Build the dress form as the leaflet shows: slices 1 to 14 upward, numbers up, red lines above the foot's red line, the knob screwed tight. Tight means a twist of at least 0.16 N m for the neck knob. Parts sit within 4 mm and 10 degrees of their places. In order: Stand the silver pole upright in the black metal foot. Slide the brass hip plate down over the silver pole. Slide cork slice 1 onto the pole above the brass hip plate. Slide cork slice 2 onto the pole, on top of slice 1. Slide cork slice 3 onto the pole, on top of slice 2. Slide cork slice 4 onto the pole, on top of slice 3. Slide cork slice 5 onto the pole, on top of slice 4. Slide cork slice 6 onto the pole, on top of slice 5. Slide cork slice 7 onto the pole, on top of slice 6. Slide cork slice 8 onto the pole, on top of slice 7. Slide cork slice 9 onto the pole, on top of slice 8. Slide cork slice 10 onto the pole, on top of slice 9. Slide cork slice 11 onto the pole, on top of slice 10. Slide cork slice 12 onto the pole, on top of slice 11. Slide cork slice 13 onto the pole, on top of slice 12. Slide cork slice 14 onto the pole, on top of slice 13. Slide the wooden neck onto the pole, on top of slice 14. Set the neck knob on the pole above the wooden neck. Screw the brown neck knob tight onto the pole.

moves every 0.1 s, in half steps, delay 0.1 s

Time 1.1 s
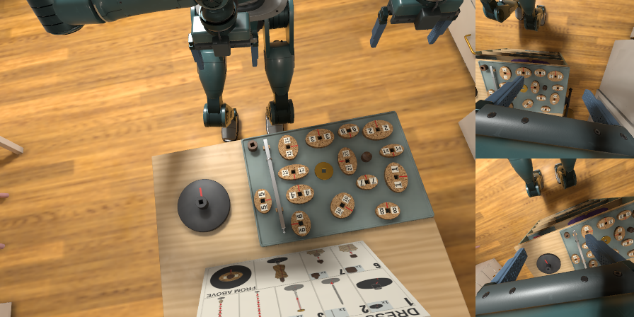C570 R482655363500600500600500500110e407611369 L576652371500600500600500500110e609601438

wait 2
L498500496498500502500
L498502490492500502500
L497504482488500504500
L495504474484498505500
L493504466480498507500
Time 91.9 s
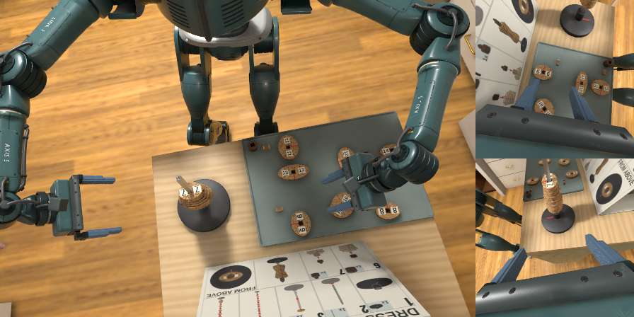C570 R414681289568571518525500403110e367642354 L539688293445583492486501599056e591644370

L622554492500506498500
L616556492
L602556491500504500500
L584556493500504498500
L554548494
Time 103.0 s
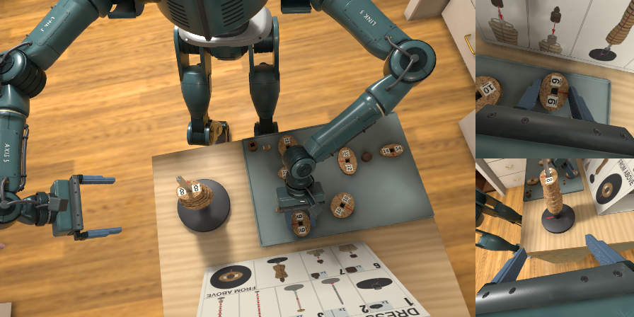C570 R414681289568571518525500403110e367642354 L523721281506584446401499486051e576650354

L498470500e504482500
L494444500e506468500
L490422502e508462502
L482402505500510500500e508458504
Re500500500 L470388507500524500500e512452510
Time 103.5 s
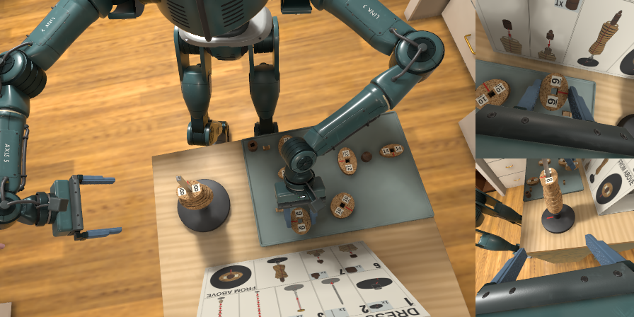C570 R414681289568571518525500403110e367642354 L522707282506584446401499488051e577644354

L458382509500538500500e508450508
L448384510500548500500e508452510
L440386512500556500500
L430390514500562500500
L422394513500566500500
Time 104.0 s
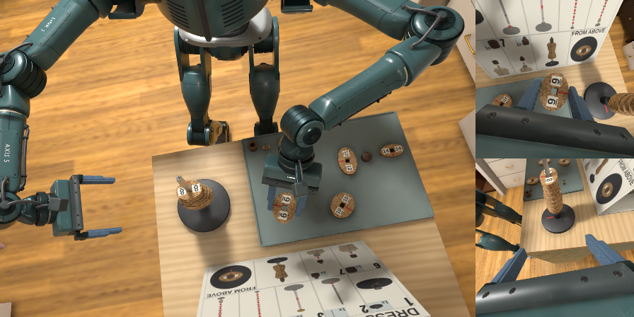C570 R414681289568571518525500403110e367642354 L508676285483583447404499529051e579631356

L413402517500568500500
L407410519500572500500
L399418521500574500500
L391428523500572500500
L385446526500570500500
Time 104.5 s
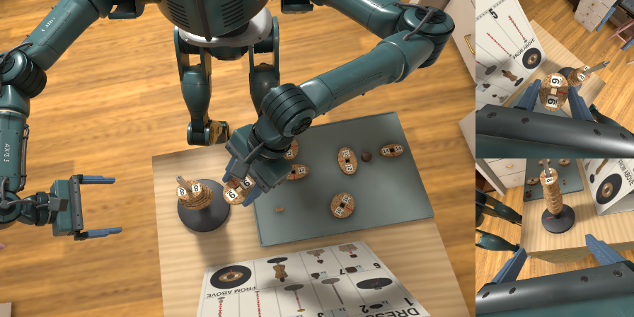C570 R414681289568571518525500403110e367642354 L483651290454583468442499582051e570624350

L389466524500558500500
L401488521500540500500
L421502517500522500500e443494480
L446510512e466494491
L470510505
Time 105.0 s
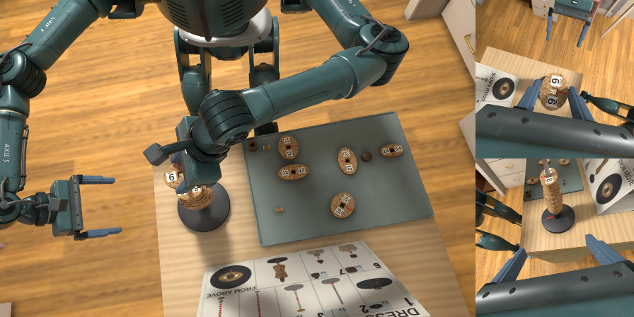C570 R414681289568571518525500403110e367642354 L457645296446584489478499598051e549621340

L488506502
hold
hold
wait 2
L502506500
L502514500
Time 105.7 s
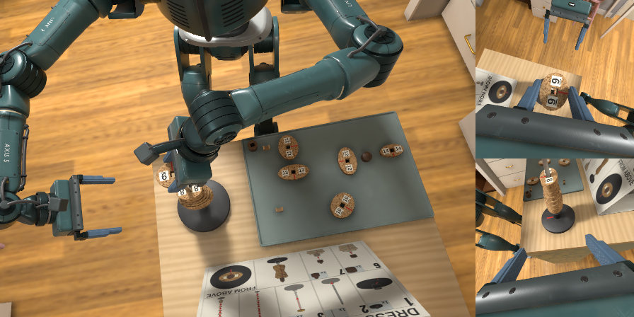C570 R414681289568571518525500403110e367642354 L455646297446583488478499598051e546621340

L502528500500502502500
L502542500
L500564500500500500500
L500580500
L500586500
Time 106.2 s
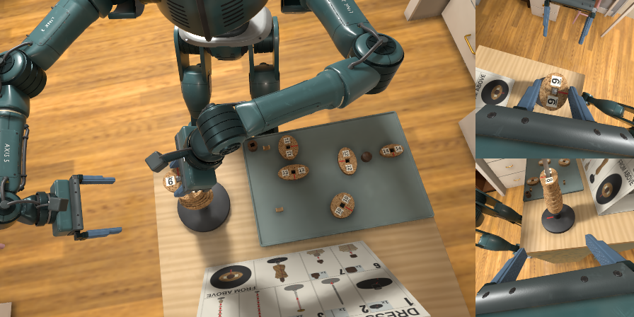C570 R414681289568571518525500403110e367642354 L455658297446583489478499598051e548626339

L500582498
L500566500
L500544500
L500522500
hold
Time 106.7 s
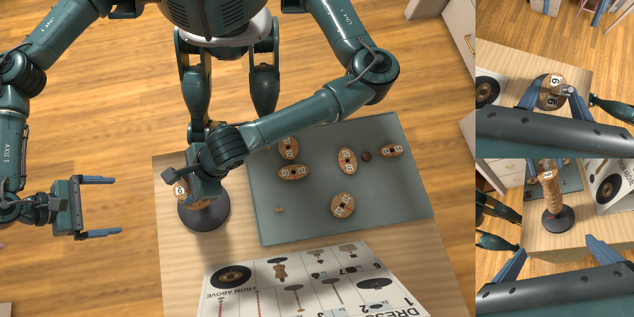C570 R414681289568571518525500403110e367642354 L455675296445583488478499598051e550635339

hold
L500502500500500500533
hold
hold
hold
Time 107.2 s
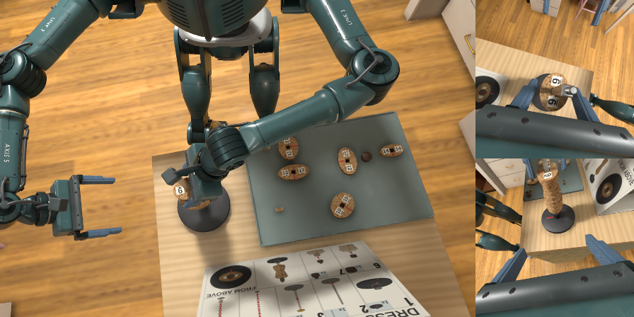C570 R414681289568571518525500403110e367642354 L455676296445583488478500598068e550636339

hold
hold
L508492500
L520478503
L544470505500502500500
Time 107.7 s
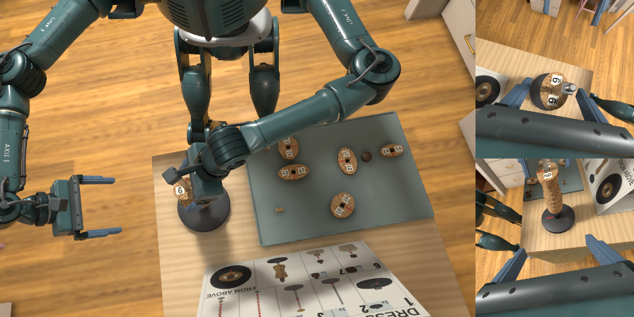C570 R414681289568571518525500403110e367642354 L456674297446583488478500598084e551636339

L568472506500506500500
L592484505500512500500
L610498504500520500500
L620514502500528500500
L622526500500530500500e559520540
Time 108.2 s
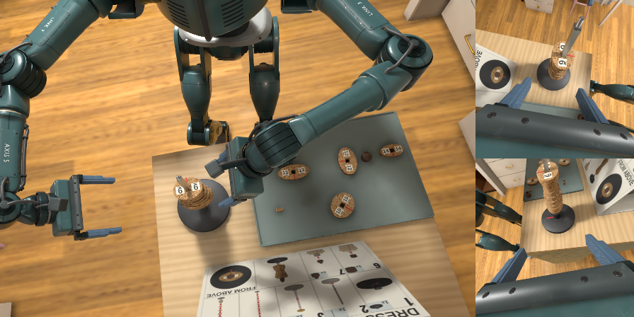C570 R414681289568571518525500403110e367642354 L479670298444583494490501599084e566636346

L618536498500530498500e549518536
L616544498500532498500e539524533
L614548498500532500500e529522525
L614554498500532500500
L612558498500532498500
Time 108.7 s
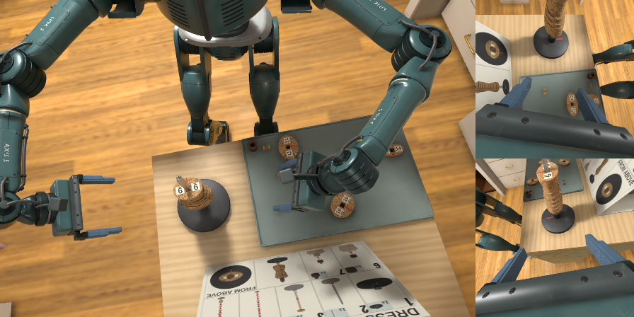C570 R414681289568571518525500403110e367642354 L511681297445583509518501598084e579642355

L608562497500532498500
L606566497500532500500
L602570495500532500500
L590570497500530498500
L574566498500526498500
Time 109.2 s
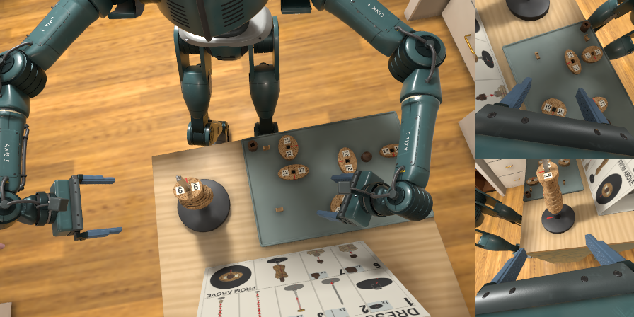C570 R414681289568571518525500403110e367642354 L540699296450583524546502589084e580648357

L552556498498518498500
L530544497498510498500
L514528498
L504512498
hold
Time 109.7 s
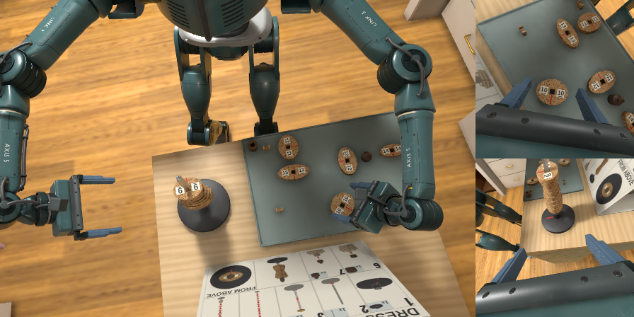C570 R414681289568571518525500403110e367642354 L550711295454584529556502583084e575653353

L500500500
hold
hold
L500522500
L500544500
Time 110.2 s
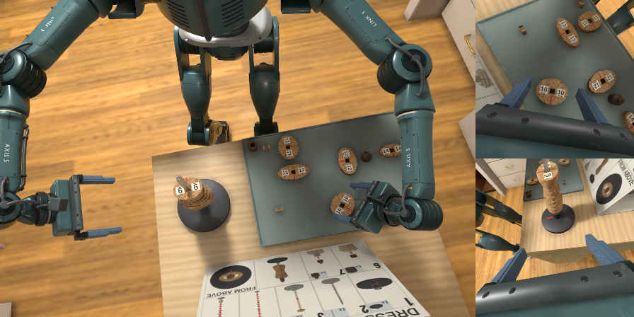C570 R414681289568571518525500403110e367642354 L550711295454584529556502583084e575653353

L500550500
L500542500
L500524500500498500500
hold
L500500500
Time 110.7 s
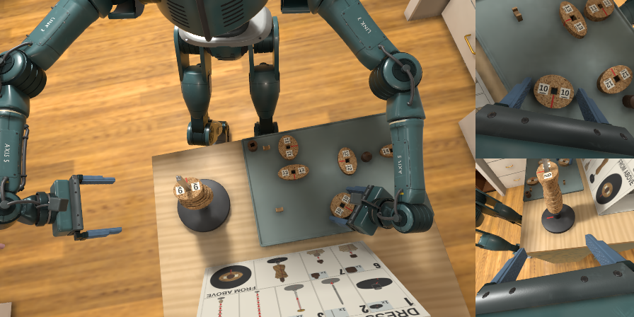C570 R414681289568571518525500403110e367642354 L550721295454584529555501583084e572658352

hold
L500500500500500500483
hold
hold
hold
L500496500
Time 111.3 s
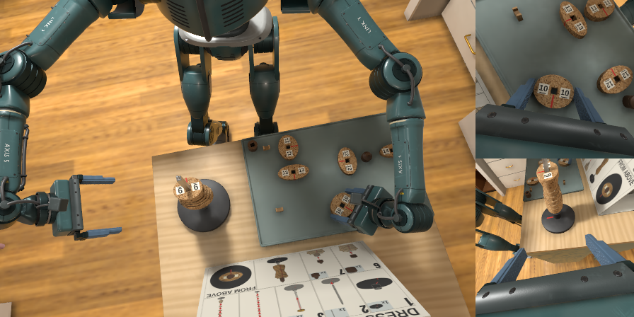C570 R414681289568571518525500403110e367642354 L550721295454584529555502584072e572658352

L498478500500500500493
L496456500500500500504
L486428500
L474406499
L460394501494502492500e524444509
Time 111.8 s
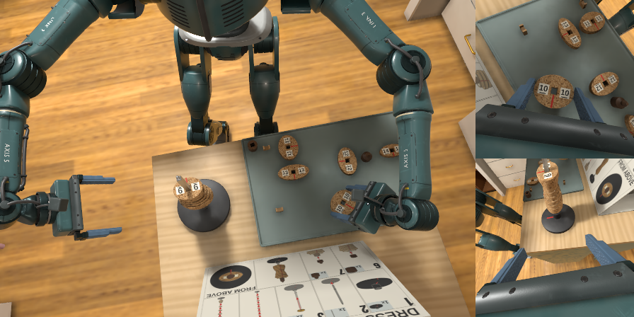C570 R414681289568571518525500403110e367642354 L548710295454584529555502584071e575654353

L446390500489500482500e522440511
L434392500481492469500
L428398500477482463500
L422406499479462459500
L416412497483442459500
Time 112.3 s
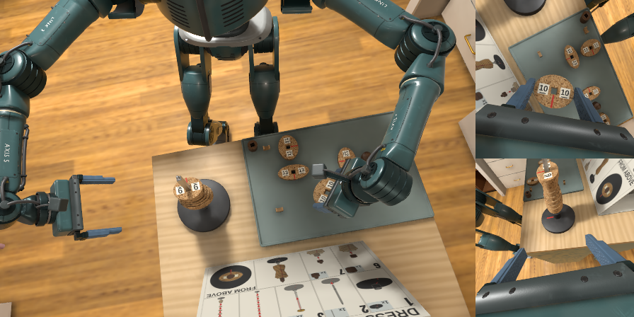C570 R414681289568571518525500403110e367642354 L532681296474596512547501588071e579639356

L412418497491428466500
L412424499497420474500
L414434501500416486500
L416440501500414498500
L418448499496414508500e452462484
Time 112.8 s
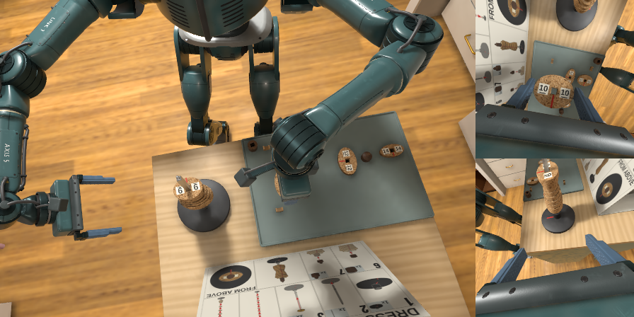C570 R414681289568571518525500403110e367642354 L508660296496600499479500598071e565624347

L418454499491416516500e466466493
L420458499485418522500
L420462499479420523500
L422468497471422521500
L422474497467422519500
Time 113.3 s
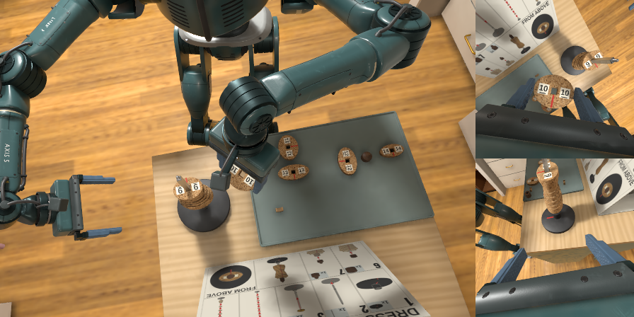C570 R414681289568571518525500403110e367642354 L486649296486597480417499556071e556616345

L420480497466424515500
L418486497466424509500
L420494497472430503500
L424502500480440499500
L440508500488460500500
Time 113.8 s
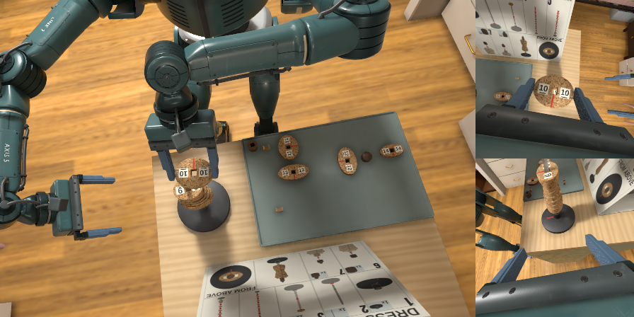C570 R414681289568571518525500403110e367642354 L465645295503586449400499492071e538606343

L458510501496482500500
L480506499500494502500
hold
hold
hold
L500520500
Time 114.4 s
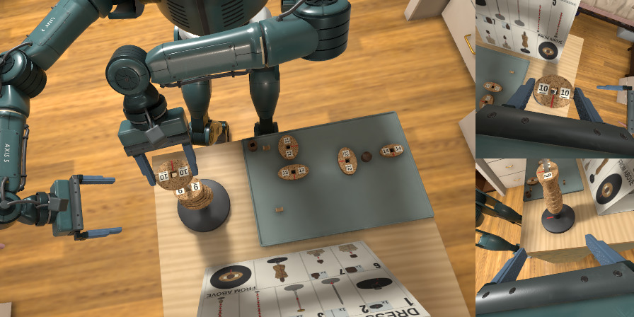C570 R414681289568571518525500403110e367642354 L457647295510584447402498478071e523605343

L502542500500500498500
L502560500
L500568500
L500578502
L500580500
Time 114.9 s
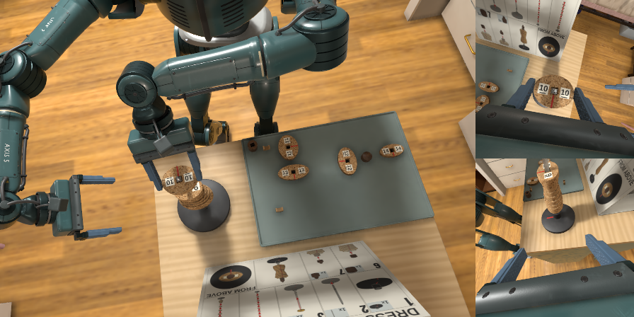C570 R414681289568571518525500403110e367642354 L457658296511584448402499478071e524610341

L500566500
L500544500e498514496
L500520502
hold
L500500500
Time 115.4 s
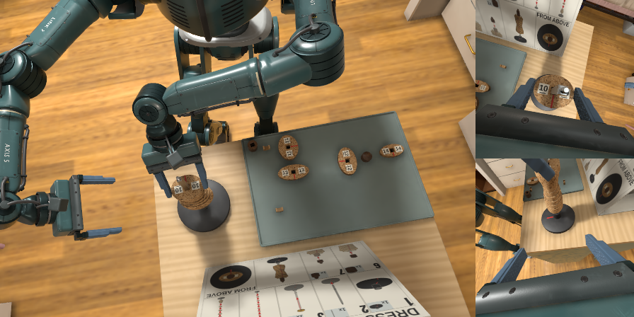C570 R414681289568571518525500403110e367642354 L457673296511584447402499478071e524616339

hold
hold
L500500500500500500510
L500500500500500500509
hold
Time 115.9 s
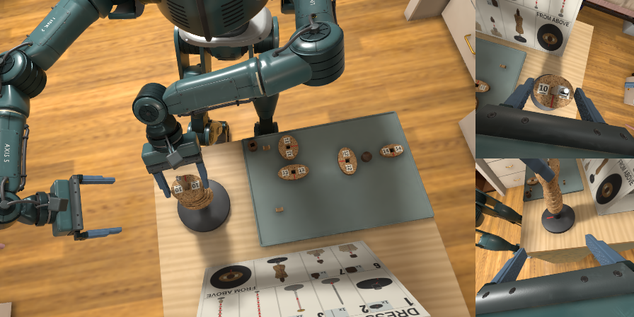C570 R414681289568571518525500403110e367642354 L457673296511584448402499478080e524616339

hold
L500498502
L502486514
L505472528500504500500
L517470541500520500500
L532478549500540500500
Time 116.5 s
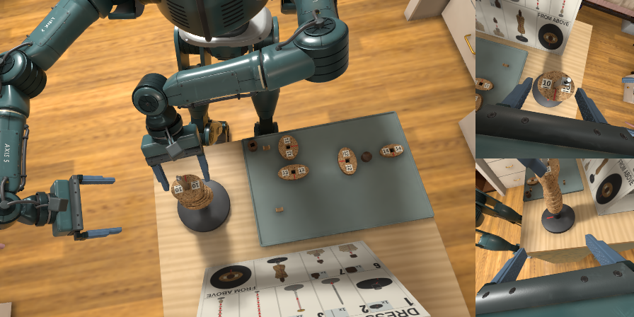C570 R414681289568571518525500403110e367642354 L458669300509584447402499481080e525614339

L544492551500560500500
L548506548500576500500
L549518544502582500500
L551522540502584500500
L551526538502584500500e620540552
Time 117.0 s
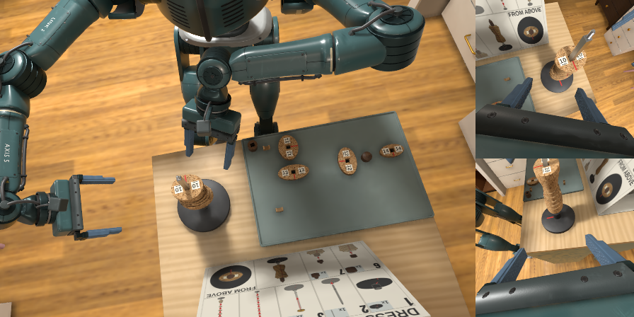C570 R414681289568571518525500403110e367642354 L470669313476584451410499543080e554616344

L551530538500584500500
L549532534500580500500
L547532532500578500500
L547532530500576500500
L547534530498576500500
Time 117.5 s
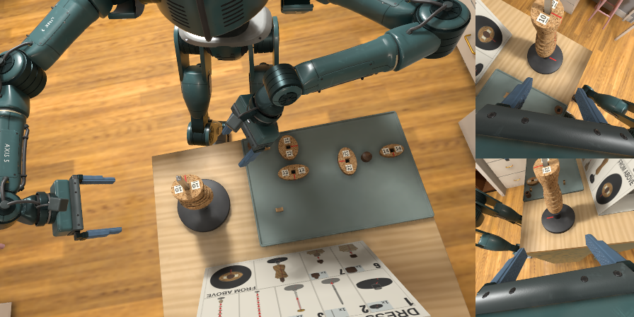C570 R414681289568571518525500403110e367642354 L484677322448583480463499593080e581628358

L549536530498580498500
L551538530500584498500
L553542530500584500500
L553544530500584500500e494522490
L553546530500586500500e487516484
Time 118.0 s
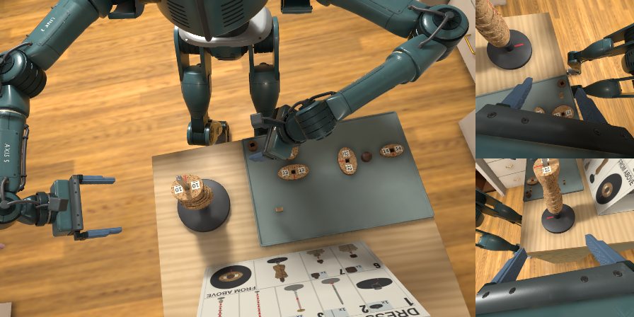C570 R414681289568571518525500403110e367642354 L498688330448583519536501593080e586638363

L551548530500586500500e483516479
L551550528500584500500
L551550526498584500500
L547550522498578500500
L539548517500568500500
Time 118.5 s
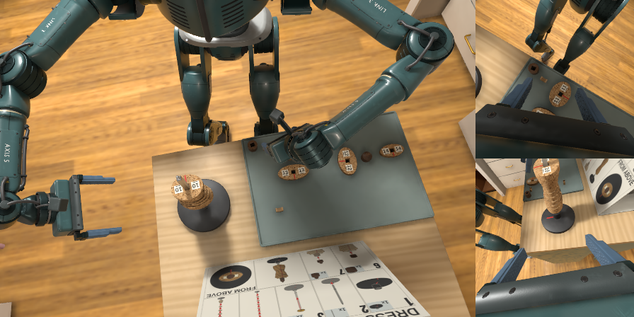C570 R414681289568571518525500403110e367642354 L511701337476584549591502541080e582643358

L530544513500546498500
L520540509500522498500
L510528504
hold
L500502500
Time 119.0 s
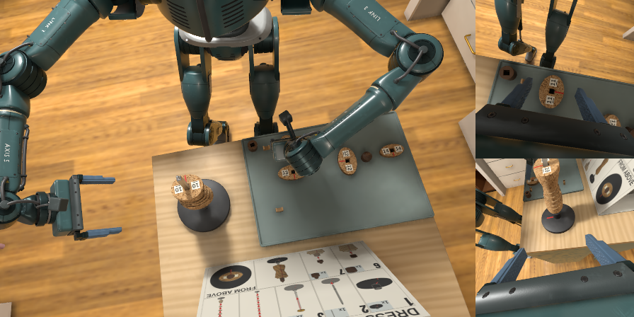C570 R414681289568571518525500403110e367642354 L517711339492584554599501513080e578648355

hold
L500500500500500500487
L500508500
L500520500e496504498
L500530500e496506498
L500534500e496508498
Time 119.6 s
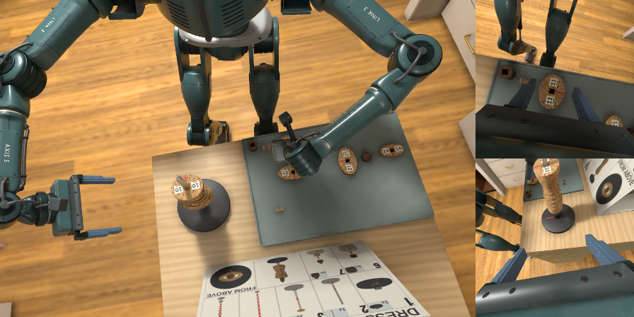C570 R414681289568571518525500403110e367642354 L517713339492584554599501514067e578648355

L500534500
L498532500
L500522500
L500510500
L500502500498500502500
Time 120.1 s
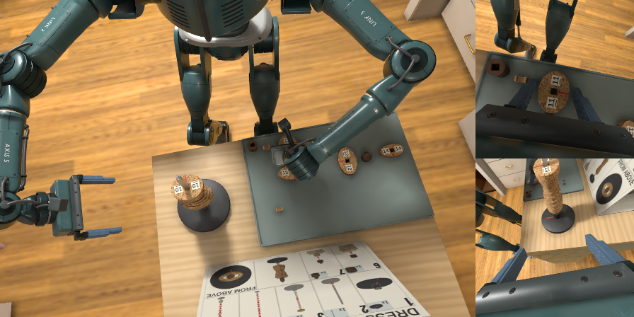C570 R414681289568571518525500403110e367642354 L517721339492584554599501513067e577651355

hold
L500498500500500500483
hold
hold
hold
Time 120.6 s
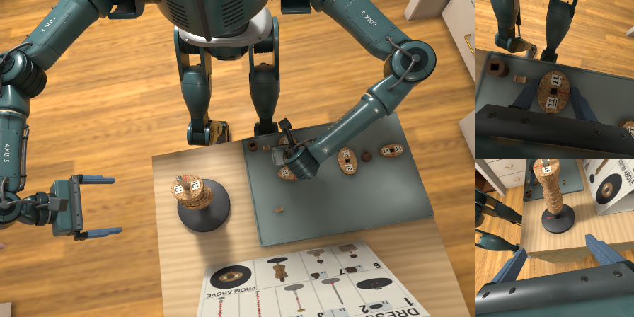C570 R414681289568571518525500403110e367642354 L517721340492584554599501513056e577652355

hold
L500488500500500500493
L498468498500500500504
L494440496500498500500
L490416494
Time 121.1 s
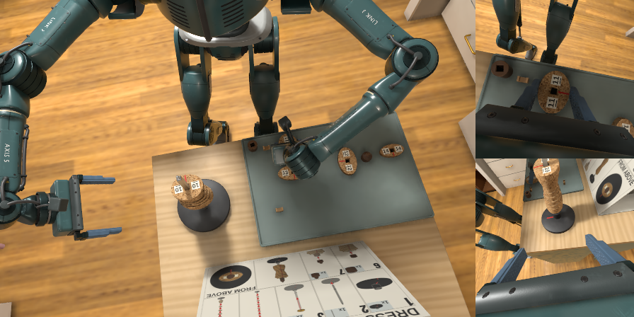C570 R414681289568571518525500403110e367642354 L517717339492584554599501514056e577650355

L478396485500486500500
L467384479500468500500e502454498
L459382473500454500500e502452498
Re500498498 L451384466502446500500e498454498
L441388458502438500500e490456494
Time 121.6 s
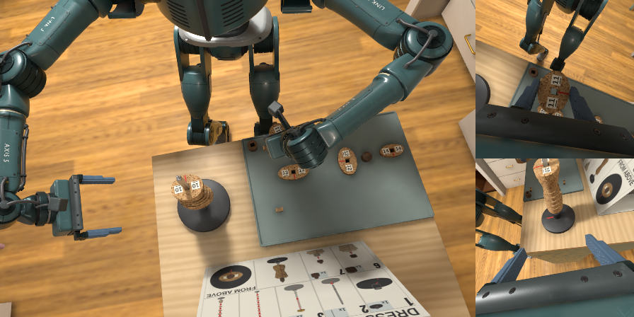C570 R414681289568571518525500403110e367642354 L509687334478584549592501539056e578639355

L433390454500432500500e488456494
L426396450500426502500e486454494
L420402445500422502500e480452491
L416412439500420500500e472450489
L410420437500420500500e460444485
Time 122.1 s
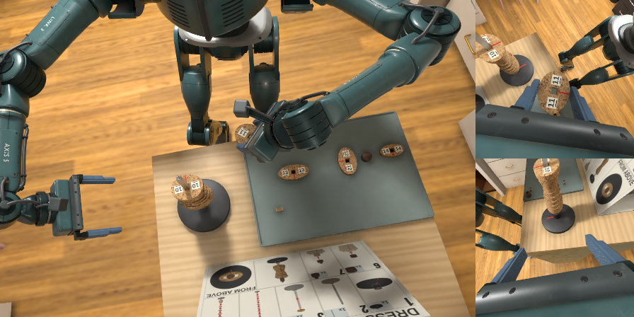C570 R414681289568571518525500403110e367641354 L490658321451583526548501588056e574627353

L404434433500420500500e447442480
L398450429498424500500e433442478
L404470431498438502500e425452476
L414490437498456502500
L436506450500476500500
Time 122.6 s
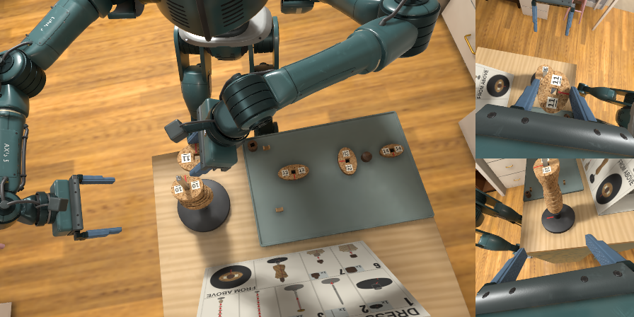C570 R414681289568571518525500403110e367641354 L464644303445583492486500599056e559612347

L455514467500490500500
L475514481
hold
L500502498
hold
hold
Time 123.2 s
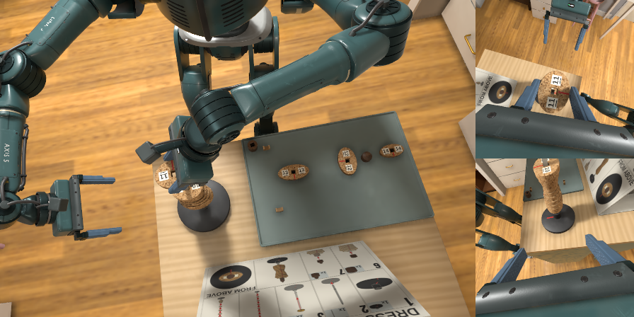C570 R414681289568571518525500403110e367641354 L455646297445583488478499598056e547611343

L500512500
L500528500
L500546500
L500558500
L500566500
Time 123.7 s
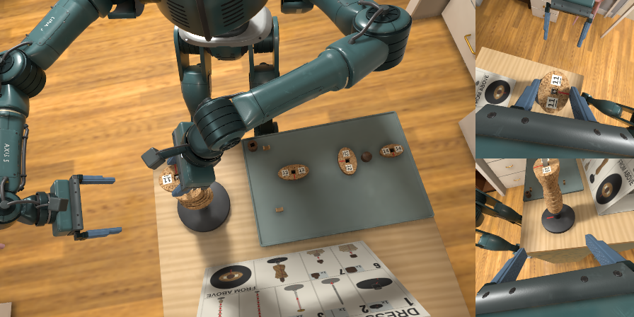C570 R414681289568571518525500403110e367641354 L455653297445583488478499598056e548613343

L502572500500500498500
L502564500
L500546500
L500526500
hold
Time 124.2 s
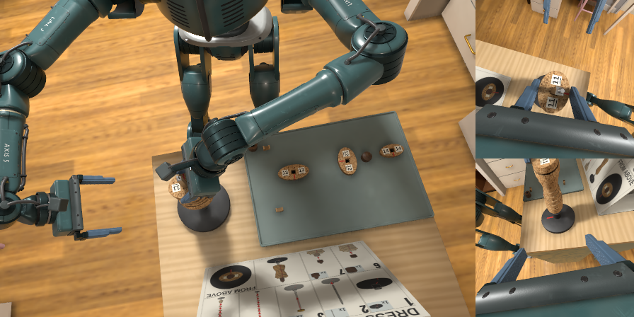C570 R414681289568571518525500403110e367641354 L455669297446583488478500598056e549621341

L500502500
hold
L500502500500500500536
hold
L500500500
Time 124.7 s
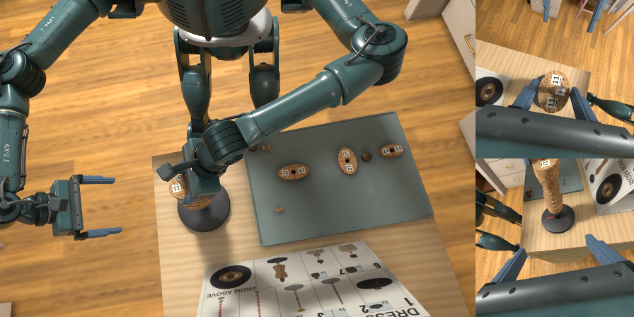C570 R414681289568571518525500403110e367641354 L455670297446583488478500598064e549621341

hold
hold
hold
hold
L508492502
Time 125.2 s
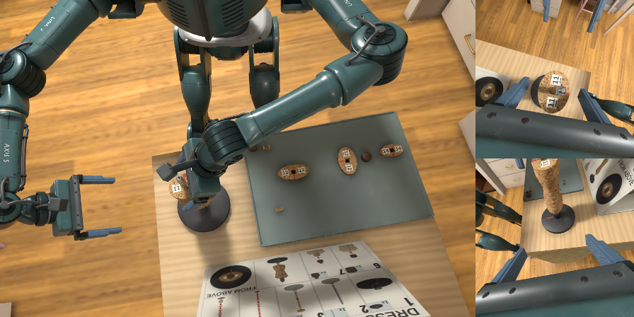C570 R414681289568571518525500403110e367641354 L455669297446583488478500598092e549621341

L522478505
L546472511500494500500e543478523
L569474518500482500500
L589486523500460500500
L599500527500438500500
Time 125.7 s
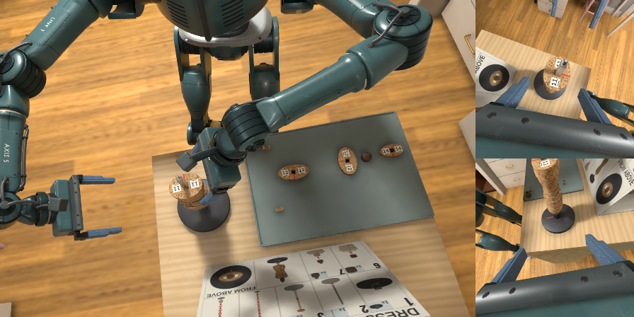C570 R414681289568571518525500403110e367642354 L467664300447583483468500595092e558617345

L603512529500424500500
L599520527500420500500
L595526525502420500500
L593532525502418500500e529484537
L593534525500418500500e517492525
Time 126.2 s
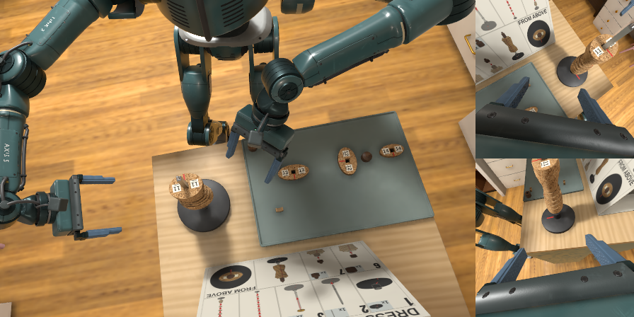C570 R414681289568571518525500403110e367642354 L494669307471583453415499552092e576609361

L591536525500418500500e512498514
L589538523502418500500e504502504
L587542523502418498500e500504494
L587542525500420498500e496510490
L585544527500420500500e502532486
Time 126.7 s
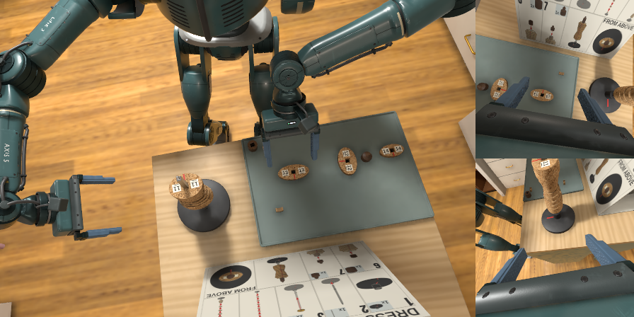C570 R414681289568571518525500403110e367642354 L518679314510584447402499479092e580609365

L583546527500418500500e507540484
L583548525502418500500e502532486
L581550525502420500500e504526492
L579552525500420500500e508540494
L577554524500420498500e514552496
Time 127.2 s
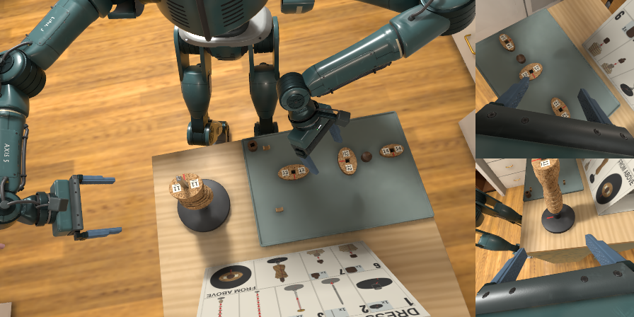C570 R414681289568571518525500403110e367641354 L540692320543585469443499418092e581617362

L573554524500422500500
L565554522500428500500
L553550518500438500500
L538544513500458500500
L522536509
